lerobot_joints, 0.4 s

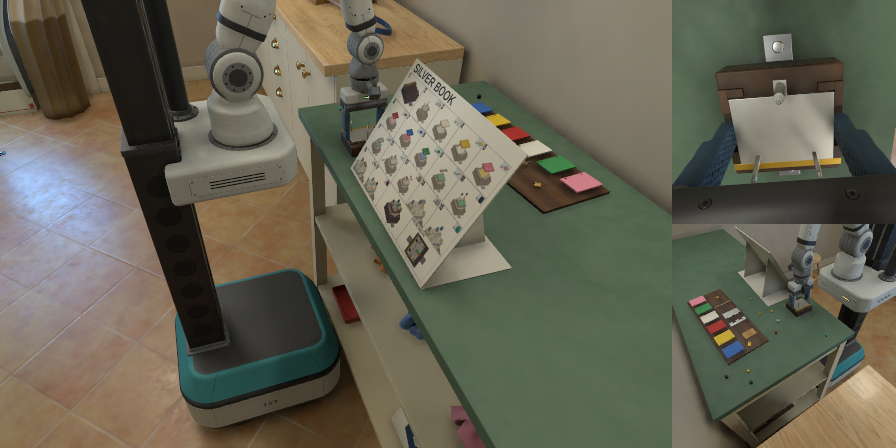R joints -1 21 144 -3 14 93, 370 1 892, 0 -1 -100, -100 -1 0, 80. Torso joints 534. Base. Camera -38 -1033 1506, 23 73 -64, 95 -31 -1
{"j1.pos": -0.6, "j2.pos": 21.0, "j3.pos": 144.3, "j4.pos": -2.6, "j5.pos": 14.5, "j6.pos": 92.9, "grip.pos": 72, "t1.pos": 533.9, "forward.pos": 0.0, "left.pos": 0.0, "turn_left.pos": 0.0}

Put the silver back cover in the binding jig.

{"j1.pos": -0.7, "j2.pos": 20.5, "j3.pos": 144.5, "j4.pos": -2.9, "j5.pos": 14.4, "j6.pos": 93.2, "grip.pos": 86, "t1.pos": 533.8, "forward.pos": 0.0, "left.pos": 0.0, "turn_left.pos": 0.0}
